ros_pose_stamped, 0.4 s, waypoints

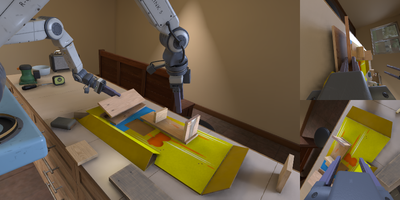R 802 -275 232, 39 3 -92, -80 -50 -35, 60. L 859 176 88, 52 -76 -40, 8 -42 90, 11. Camera 290 -596 494, 68 62 -40, 70 -71 8
right_pose: {position: {x: 0.8022, y: -0.2752, z: 0.2320}, orientation: {x: -0.849, y: 0.490, z: -0.164, w: 0.110}}
right_gripper: {position: 0.0600}
left_pose: {position: {x: 0.8588, y: 0.1764, z: 0.0878}, orientation: {x: 0.818, y: 0.176, z: 0.209, w: 0.507}}
left_gripper: {position: 0.0106}

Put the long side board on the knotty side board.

right_pose: {position: {x: 0.8433, y: -0.2715, z: 0.2118}, orientation: {x: -0.918, y: 0.340, z: -0.189, w: 0.079}}
left_pose: {position: {x: 0.8593, y: 0.1803, z: 0.0655}, orientation: {x: 0.798, y: 0.201, z: 0.223, w: 0.522}}
left_gripper: {position: 0.0506}
